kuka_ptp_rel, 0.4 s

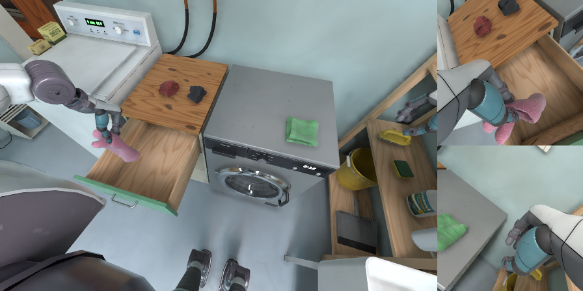R joints 22 61 4 119 57 -68 15, 630 -439 1081, 16 3 -99, 97 18 17, 27, tips 21 34 153, 30 82 154, 6 82 154. L joints 57 103 -68 127 74 -52 32, 379 513 960, -40 0 -92, -92 0 40, 5, tips 20 -36 155, 30 -60 154, 6 -62 154. Torso joints 531. Base. Head 17 58. Camera 140 20 1493, 50 15 -85, 30 -96 0

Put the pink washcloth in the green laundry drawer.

R: PTP_REL {A1 0.05, A2 -0.01, A3 -0.06, A4 -0.04, A5 -0.01, A6 0.00, A7 -0.01}
R: GRIP(26.6)
L: PTP_REL {A1 -1.22, A2 1.00, A3 -0.79, A4 -1.93, A5 3.12, A6 -0.19, A7 -4.02}
L: GRIP(0.0)
